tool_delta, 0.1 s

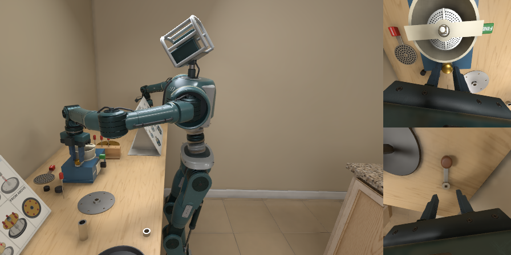R -325 538 1804, 14 98 11, -65 0 76, 44. L -464 488 860, 0 100 0, 98 0 -20, 30. Base. Camera 606, 3 33 94, 100 -8 0

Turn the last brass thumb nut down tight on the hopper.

L500500500500500444500 B500500500
